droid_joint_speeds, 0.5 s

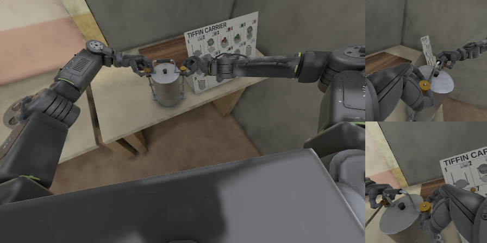R joints 85 51 -110 101 16 -8 138, 579 -92 193, 5 84 -54, 100 -6 0, 10, tips 11 24 89, 15 55 94, 6 38 53, -8 35 48, -18 35 43. L joints 67 20 -64 41 128 -76 -21, 590 53 192, -61 -58 -54, -69 72 0, 8, tips 15 -24 91, 15 -52 91, 5 -38 53, -8 -35 48, -18 -35 43. Torso joints 766. Base. Camera 116 -12 616, 45 -8 -89, -17 -98 0

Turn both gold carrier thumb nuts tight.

[0.00, 0.00, 0.00, -0.01, 0.00, 0.01, 0.00, 0.86, -0.016, -0.048, 0.023, -0.012, 0.053, 0.041, 0.000, 0.000, 0.000, 0.000, 0.000, 0.000, 0.000, 0.000, 0.000, 0.01, -0.02, 0.00, -0.04, 0.00, -0.01, -0.01, 0.88, -0.002, 0.046, 0.027, -0.010, -0.048, 0.031, 0.000, 0.000, 0.000, 0.000, 0.000, 0.000, 0.000, 0.000, 0.000, 0.000, 0.000, 0.000, 0.000]
